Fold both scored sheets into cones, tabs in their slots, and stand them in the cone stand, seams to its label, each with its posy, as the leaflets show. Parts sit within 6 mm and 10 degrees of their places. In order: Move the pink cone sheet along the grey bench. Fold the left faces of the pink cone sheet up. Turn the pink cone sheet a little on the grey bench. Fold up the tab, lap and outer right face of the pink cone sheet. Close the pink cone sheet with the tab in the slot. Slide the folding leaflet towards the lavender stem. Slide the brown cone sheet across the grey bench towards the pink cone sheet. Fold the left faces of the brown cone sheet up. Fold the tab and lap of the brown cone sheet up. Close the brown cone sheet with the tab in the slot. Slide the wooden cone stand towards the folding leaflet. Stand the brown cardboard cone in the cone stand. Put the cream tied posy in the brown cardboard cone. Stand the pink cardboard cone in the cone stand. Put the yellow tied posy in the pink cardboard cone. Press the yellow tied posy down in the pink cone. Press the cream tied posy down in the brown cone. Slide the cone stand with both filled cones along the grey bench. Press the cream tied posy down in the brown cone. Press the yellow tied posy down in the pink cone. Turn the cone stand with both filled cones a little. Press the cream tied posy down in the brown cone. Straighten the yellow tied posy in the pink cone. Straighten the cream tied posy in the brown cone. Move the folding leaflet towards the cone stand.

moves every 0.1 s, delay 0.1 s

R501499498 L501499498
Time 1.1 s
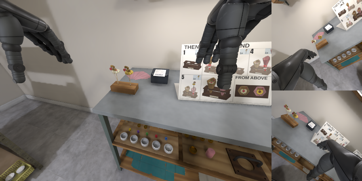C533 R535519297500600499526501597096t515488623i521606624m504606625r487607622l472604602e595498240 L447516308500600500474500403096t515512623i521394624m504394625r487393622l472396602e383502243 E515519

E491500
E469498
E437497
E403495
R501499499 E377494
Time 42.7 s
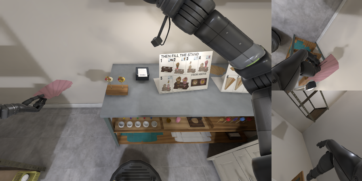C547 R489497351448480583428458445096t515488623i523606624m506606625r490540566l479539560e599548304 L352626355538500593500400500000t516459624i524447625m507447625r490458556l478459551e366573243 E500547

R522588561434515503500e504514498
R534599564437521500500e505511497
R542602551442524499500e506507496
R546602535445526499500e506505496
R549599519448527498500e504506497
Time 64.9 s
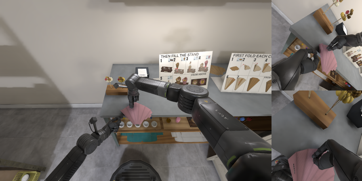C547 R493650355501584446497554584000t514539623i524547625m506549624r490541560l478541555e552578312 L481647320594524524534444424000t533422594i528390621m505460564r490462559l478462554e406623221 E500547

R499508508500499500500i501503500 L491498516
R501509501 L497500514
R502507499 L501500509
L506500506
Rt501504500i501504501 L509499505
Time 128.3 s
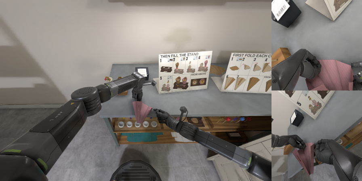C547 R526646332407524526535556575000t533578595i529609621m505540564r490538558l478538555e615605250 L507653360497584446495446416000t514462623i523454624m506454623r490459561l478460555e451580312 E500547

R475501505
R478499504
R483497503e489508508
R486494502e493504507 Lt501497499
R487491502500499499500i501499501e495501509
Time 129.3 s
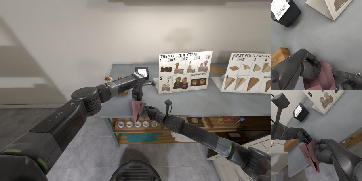C547 R512642335410538520540555573000t533578595i529610621m505540564r490538558l478538555e609605263 L507653360497584446495446416000t514462623i523454624m506454623r490459561l478460555e452580311 E500547

hold
hold
hold
R498503497501505503500i500499500
R498508496502510506500
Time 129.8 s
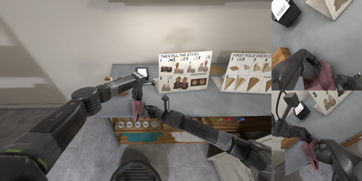C547 R512640334412544518542554573000t533578595i529609622m505540564r490538558l478538555e609605264 L507653360497584446496446416000t514462623i523454624m506454623r490459561l478460555e452580311 E500547

R498511496503510507500i499499500
R498511500503506507500i499500500
R496509502503503506500e494509491
R494507503503502504500 Lt501496499
R493502503
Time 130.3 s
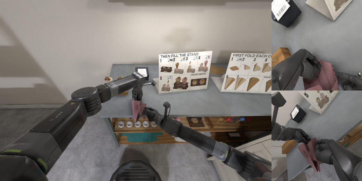C547 R511645335411533531544555570000t533578595i528609622m505540564r490538558l478538555e605612256 L507653360497584446496446416000t514462623i523454624m506454623r490459561l478460555e452580312 E500547

R491497503499499500500
R493494503498498499500
R494494502499498498500i501501500
R495497502
hold
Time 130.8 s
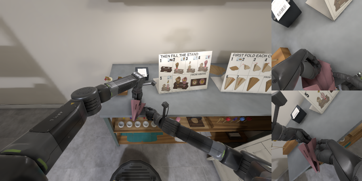C547 R509644335411534531546555570000t533578595i528609622m505540564r490538558l478538555e604612259 L507653360497584446496446416000t514462623i523454624m506454623r490459561l478460555e452580312 E500547

Ri502502500 Lm500498501
hold
Ri502503499
Ri502501499
R497499502 L500504497
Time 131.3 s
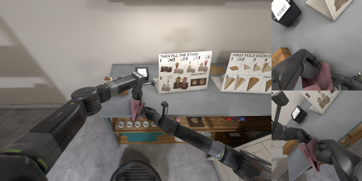C547 R509644336411534531546555570000t533578595i528608623m505540564r490538558l478538555e604612259 L507653360497584446496446416000t514462623i523454624m506453623r490459561l478460555e452580312 E500547

R501498504499501501500i502503498 L500505496
R505498507500504501500i502505498 L500507496
R505499506500503500500 L500508496t500497499
R501500503 L499508495
R497501503501500501500
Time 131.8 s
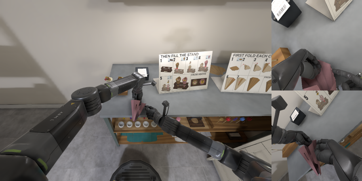C547 R511643338412534534548555568000t533578595i530612620m505540564r490538558l478538555e604613258 L507653360497584447495446416000t514463624i522455623m505455622r490459561l478460555e452581311 E500547

R493502504i500499500 L499508495
R493500503500500500500
R492498503499499499500i499499501
R492497503 Li501496502
R492498503i499498501
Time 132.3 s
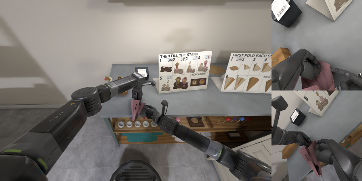C547 R510643339413534536549555568000t533578595i529612620m505540564r490538558l478538555e601614260 L507653361497585447496447415000t514463624i522455623m505455622r490459561l478460555e452581312 E500547

R495499501
hold
Ri500497501 Li502494502
Lt501496498
Ri500496501
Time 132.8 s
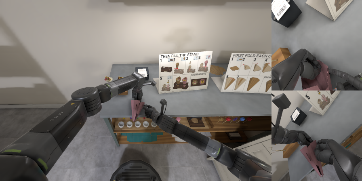C547 R509643339413534535548555568000t533578595i529612621m505540564r490538558l478538555e601614260 L507653360497584447495446416000t514464624i522456623m505456622r490459561l478460555e452581311 E500547

R498498500i500496502
R497498500 Lm500495503
R496497500500499500500i500496502
R496496500499499499500 Lt500496499
R496496500499499498500i501497501
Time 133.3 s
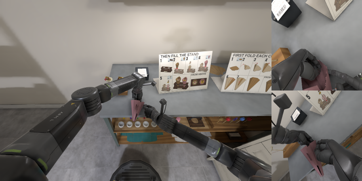C547 R508642339412534534548555568000t533578595i529610622m505540564r490538558l478538555e601614261 L507653360497585447495447416000t514464623i522456622m505456622r490459561l478460555e452581311 E500547

hold
hold
Lm500494503
hold
Ri500498500
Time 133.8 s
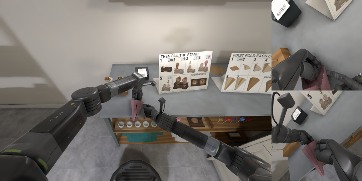C547 R507642340413536533549555568000t533578595i529610622m505540564r490538558l478538555e601614262 L507653360497585447495447416000t514465623i522456622m505457622r490459561l478460555e452581311 E500547

R499498497499499499500
R499496495498498497500i499497500e504494508
R498493496498497495500
R498491498497497493500 Lt501496499
R497490499497497493500i500498501 Li502494503m500493503
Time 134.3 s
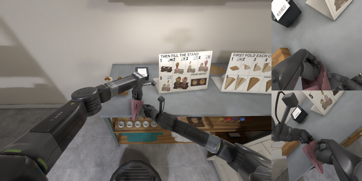C547 R507640338414542529550555567000t533578595i528608621m505540564r490538558l478538555e602611266 L507653360497585447495447416000t514465623i522456622m505457622r490459561l478460555e452581311 E500547

R495490498497497494500i501499501
R496493498498498496500
hold
R500499500
hold
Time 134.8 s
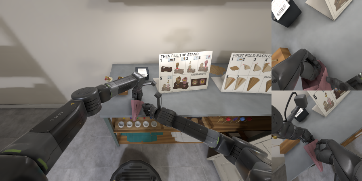C547 R506637338416548526552554567000t533578595i529608622m505540564r490538558l478538555e601610270 L507653360497584447495446416000t514465623i522457623m505456622r490459561l478460555e452581311 E500547

Lt500497499i503493502
Ri501500500
R499499500500499499500i501501500
R497496498498498496500
R494492496496497492500i500501500 Li502494503
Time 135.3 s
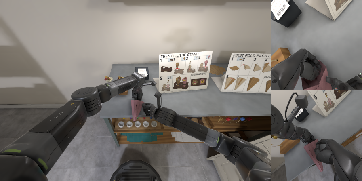C547 R506637337417550525552553567000t533578595i529609622m505540564r490538558l478538555e600609271 L507653360497585447495447416000t514465623i522456622m505456622r490459561l478460555e452581312 E500547

R492489497496496490500
R492489498496496490500
R493490498496497490500
R492490498497497491500
R493492498498498494500
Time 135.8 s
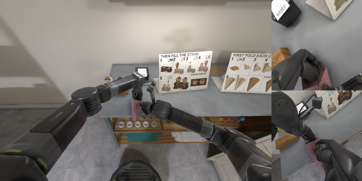C547 R503633336425565516557549566000t533578595i529609622m505540564r490538558l478538555e594606281 L507653360497584447495446416000t514465623i522456623m505456622r490459561l478460555e452581311 E500547

R495494499
R497497499
R498499500
R499501500
hold
